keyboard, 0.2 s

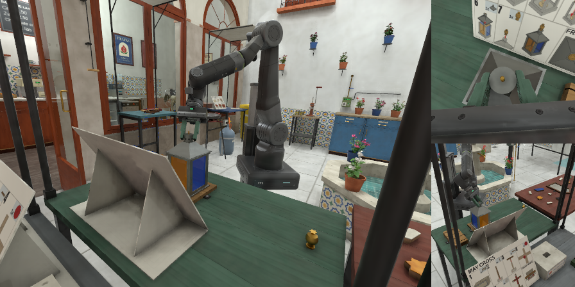R -93 171 714, -7 77 -63, -99 0 11, 37. Camera 1192, 1 26 97, 100 -4 0

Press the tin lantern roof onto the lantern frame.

> f1 x37
